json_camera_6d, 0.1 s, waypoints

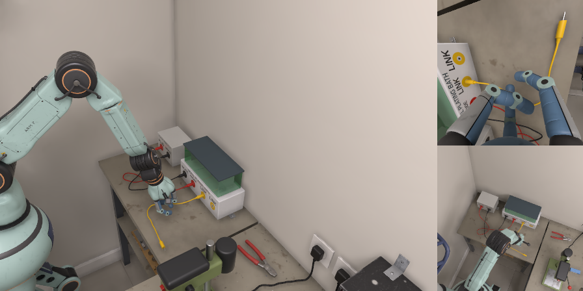R -172 232 1317, 29 75 60, -96 20 22, 26, tips 0 29 102, 15 9 147, -15 9 146. Camera 1047, 6 -81 -58
{"arm": {"position": [-0.172, 0.232, 1.317], "rotation": [-0.045, 0.636, -0.771, -0.956, 0.196, 0.218], "gripper": 0.026, "thumb": [0.000, 0.029, 0.102], "index": [0.015, 0.009, 0.147], "middle": [-0.015, 0.009, 0.146]}}

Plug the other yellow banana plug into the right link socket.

{"arm": {"position": [-0.180, 0.239, 1.310], "rotation": [-0.121, 0.595, -0.795, -0.944, 0.179, 0.278], "gripper": 0.026, "thumb": [0.000, 0.028, 0.102], "index": [0.015, 0.009, 0.147], "middle": [-0.016, 0.008, 0.146]}}
